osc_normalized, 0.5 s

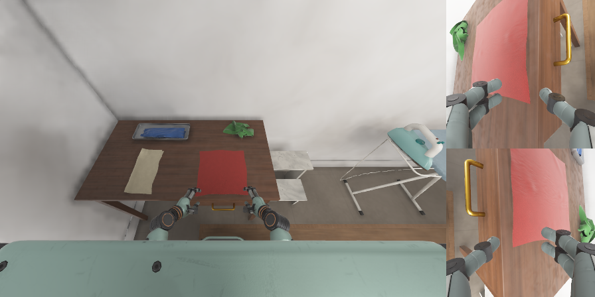R 363 -123 852, 64 33 -70, 74 0 67, 59, tips 0 -38 146, 12 37 147, -12 37 146. L 358 136 852, 62 -40 -68, -74 1 -68, 53, tips 0 36 146, 12 -34 147, -12 -34 147. Base. Head 0 55. Camera 122 1 1633, 57 0 -82, 0 -100 0

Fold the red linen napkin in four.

[0.015, 0.013, -0.176, -0.014, -0.034, -0.010, 0.05, 0.000, 0.000, 0.000, 0.000, 0.007, 0.000, 0.000, 0.000, 0.000, 0.024, -0.001, -0.176, 0.055, -0.039, 0.064, 0.10, 0.000, 0.000, 0.000, 0.000, 0.000, 0.000, 0.000, 0.000, 0.000, 0.000, 0.000, 0.000, 0.000, 0.000]
